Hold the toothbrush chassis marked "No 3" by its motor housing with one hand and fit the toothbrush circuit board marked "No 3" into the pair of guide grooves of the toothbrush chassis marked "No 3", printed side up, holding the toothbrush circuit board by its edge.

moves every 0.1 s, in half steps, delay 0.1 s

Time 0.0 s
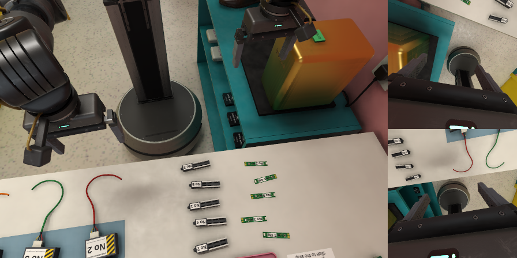C561 R446608298500600500403500477110e413574364 L538603353500600500403500478110e583512386

hold
R500504500 L500504500
R500514500e500514500 L500512500e500514500
R500526500e500528500 L500526500e500528500
R500538500e500540500 L500540500e500540500
R500548500e499544502 L500550500e498546499
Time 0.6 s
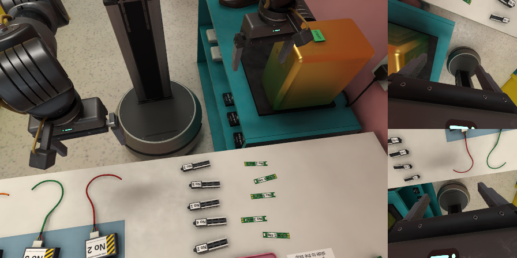C561 R446613298500600500403500477110e413579364 L538609353500600500402500478110e583517386

R500554500e497546501 L500552500e498548499
R500550500e497546501 L498550499e500548500
R500544500e500544500 L497544501e500546500
R500542500e502544501 L499542502e500544500
R500542500e502544501 L500542500e502544501
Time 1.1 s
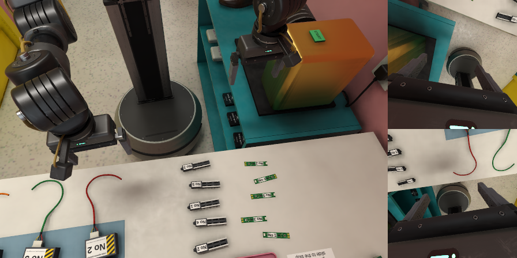C561 R446626298500600500403500477110e413591365 L538622353500600500402500478110e583530386

R500544500e500544500 L500546500e500544500
R500544500e500544500 L500544500e500544500
R499544502e500544500 L500542500e500544500
R499542502e500544500 L500542500e500542500
R500542500e500544500 L499542502e500542500
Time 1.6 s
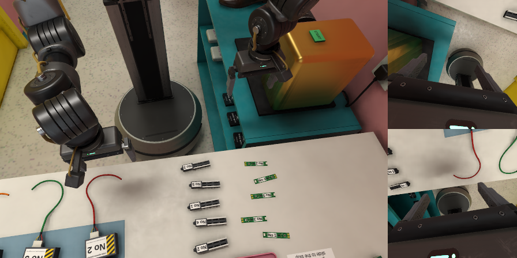C561 R446638298500600500403500477110e413603365 L538633353500600500402500478110e583541386

R500542500e500544500 L500542500e500544500
R498536499e501542498 L500536500e502540501
R500524500e504536497 L500526500e502530501
R500510500
hold
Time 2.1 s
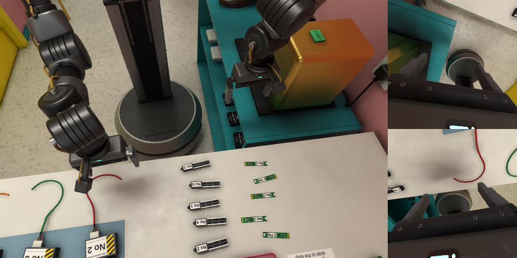C561 R446645298500600500403500477110e413612364 L538641353500600500403500478110e583550386

hold
hold
hold
L500506479496502500472e495496493
L501510457491502500500e488496484
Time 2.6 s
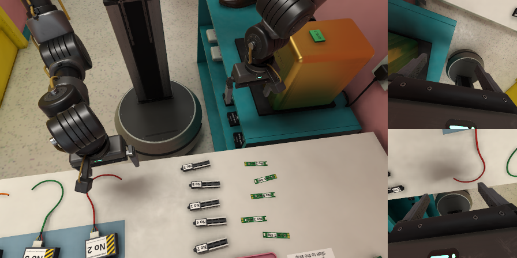C561 R446645298500600500403500477110e413612364 L538641352500600499402500478108e583549385

L503514429486502497500
L503518403480504496500
L503522387475506495500
L505522384474506497500
L506522387474506497500e472518476
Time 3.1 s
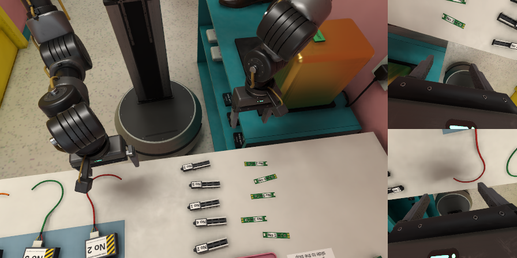C561 R446645298500600500403500477110e413612364 L539646327502598482402499482082e576553379

L505520384472506496500e465518469
L503522383473506494500e462522470
L503522383473506494500e459528470
L505520384472506496500e458528472
L505520384472506496500e452532471
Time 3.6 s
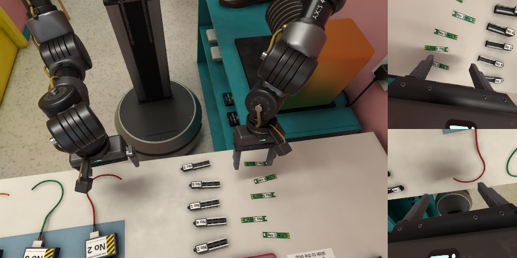C561 R446645298500600500403500477110e413612364 L539652297504592460401499488082e566558371

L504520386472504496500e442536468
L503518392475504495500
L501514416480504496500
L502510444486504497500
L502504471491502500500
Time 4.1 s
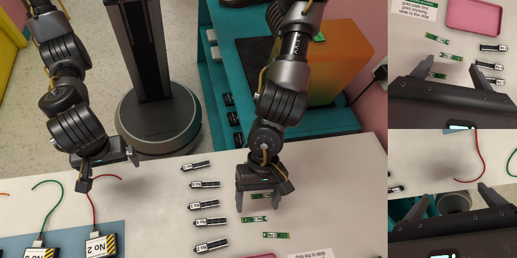C561 R446646298500600500403500477110e413612364 L540656273505583444400500492082e551567364

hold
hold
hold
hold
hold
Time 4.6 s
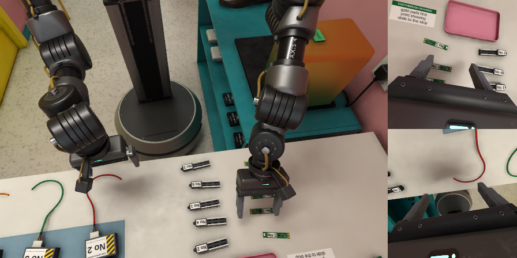C561 R446645298500600500403500477110e413612364 L540656272504582443400500492082e551567364

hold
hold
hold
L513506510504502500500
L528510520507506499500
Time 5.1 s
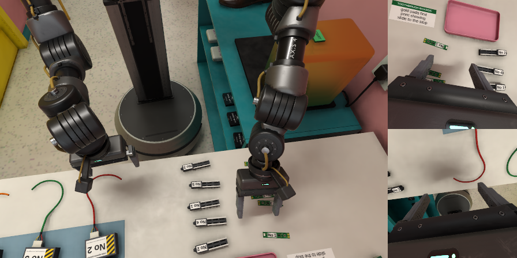C561 R446645298500600500403500477110e413612364 L541656273504583444400500493082e551567364

L549516532512512500500
L558522539515514502500
L551528531513512501500
L531532518509508500500
L511530504
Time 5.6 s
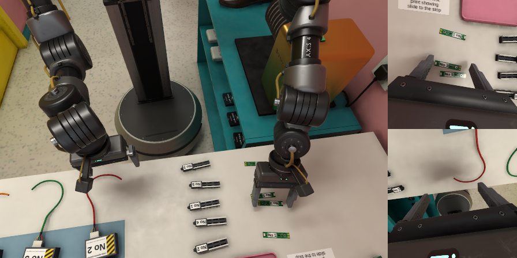C561 R447645298500600500403500477110e413612364 L553663280499588452400500503082e554569366

L504524497
L499516497
L501508498
L500502500
hold
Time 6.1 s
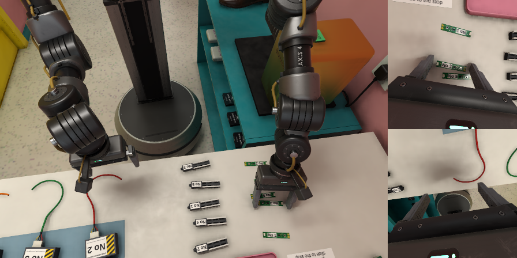C561 R446645298500600500403500477110e413612364 L553666279499588453400500503082e550572366

hold
hold
L500502500502500501500
hold
hold
hold
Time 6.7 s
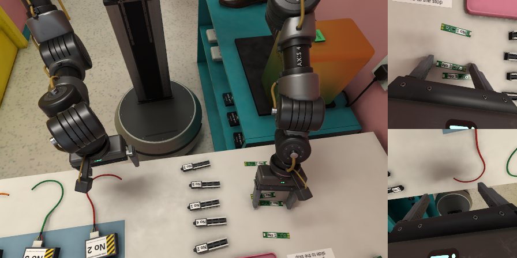C561 R446645298500600500403500477110e413612364 L553666279499588453400500503082e549572365

L500502500500500500485
hold
hold
hold
L497498501
L497492501499500502497
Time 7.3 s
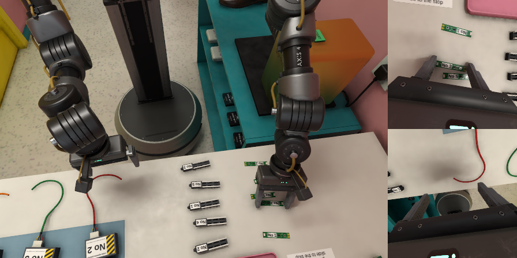C561 R446645298500600500403500477110e413612364 L554666279499588453400501503069e549572365

L498482503
L496472507500498500500
L484474521500494500500e540466511
L469482540500490500500e550470521
L457488556500488500500
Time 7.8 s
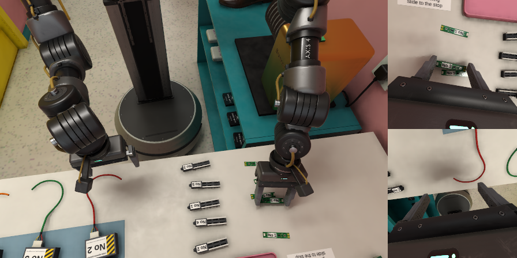C561 R446645298500600500403500477110e413612364 L551662282500588453400500500069e559566368

L450494566502486501500
L447498571502484501500
L443500574500482500500e523502520
L443500574500482500500e516504516
L444500572500484500500e506510510
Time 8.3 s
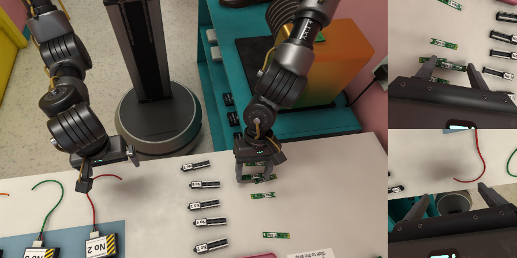C561 R446645298500600500403500477110e413612364 L538660300507588453401500485069e567566374

L453506561500486500500e501516507
L463514546502488501500e493518501
L476522530e491518500
L489526515
L498524503500500500500
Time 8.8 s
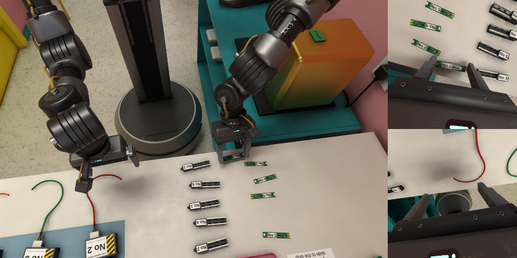C561 R446645298500600500403500477110e413612364 L528663313511588455403500476069e566570376

L500516500
hold
hold
hold
R500500500500500500460 L500500500500500500513
R500500500500500500460
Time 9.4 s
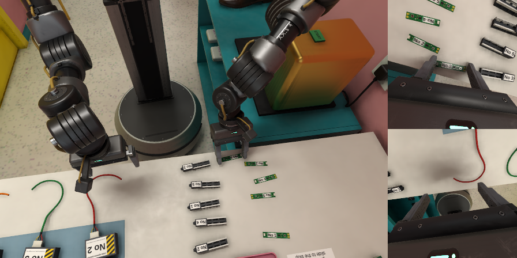C561 R446645298500600500403500477110e413612364 L528666313511588455403500476069e565571376

R500500500500500500460
R500500500500500500460
R500500500500500500460
R500500500500500500473
hold
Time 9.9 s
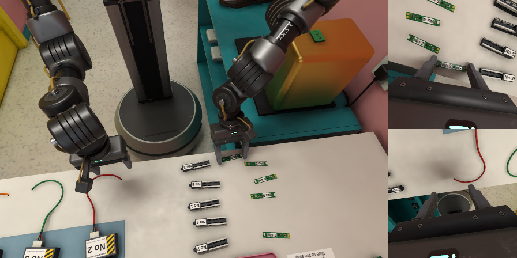C561 R446646298500600500403500477057e413612364 L528666313511588455403500476081e565571376

hold
R506500497500496500500 L499492502
R519502490498492499500 L500482504
R541506479497482496500 L500470504
R563512469498474495500 L499460506
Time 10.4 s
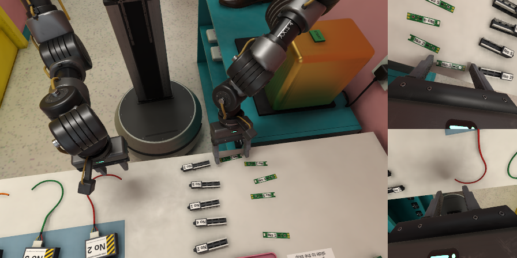C561 R449646297500600499404500473044e415610362 L528664314511588455403500476082e567570376

R571514466497466494500 L499458506
R566512475497464494500 L499464506e506478497
R554510489495462493500 L498476503504520489500e501474489
R540506502495462493500 L497488501509560468500e495466481
R531506510495462493500 L497496501512588454500e489464478
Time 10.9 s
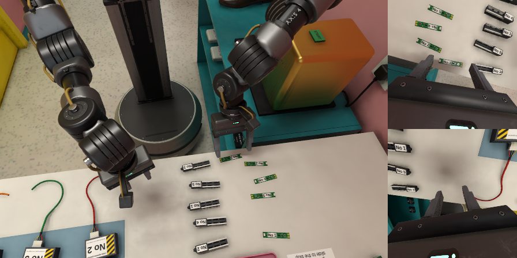C561 R465649291506600498417504445044e420602356 L528655315512588455401506486082e568563374

R530506512497464494500 L500498500512598450500
R529508514497464494500 L502500501511580463500
R530506512497464494500 L503502502508550482500e505476496
R529506514497464494500 L504502500504528500500
R529506514497462494500e507492495 L507500499506524510500
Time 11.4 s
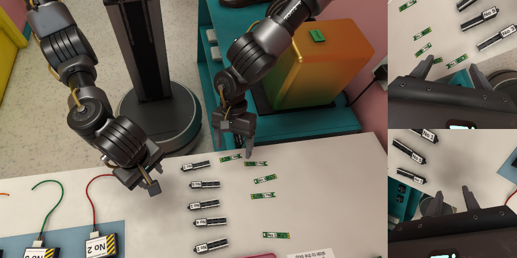C561 R473651294512599498440506421044e423601357 L528655315508589455420533550082e568556372

R529506514496462495500e503488490 L510502503508528514500
R530506517497464494500e502484488 L511502501508534514500
R529506518497464494500e503488490 L511500501507534516500
R528506520497462494500e506492494 L511500501507534516500
R528506520497462494500e506492497 L510500503508534514500
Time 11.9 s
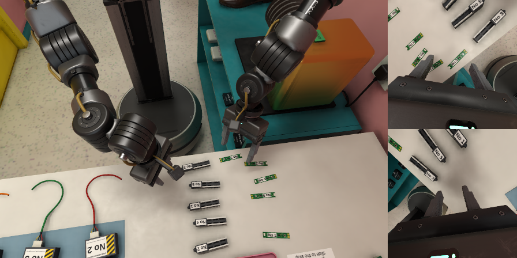C561 R480653298518598499470505405044e424598355 L530656315486592462434520572082e575554378

R527506522497462494500e506490494 L510500503508534514500
R527506522497464494500e503484486 L510500503507534516500
R527506522497464494500e504482484 L510502506507534516500
R526506519497464494500e507482488 L511500504507534513500
R525506521498464495500 L510500506507534513500
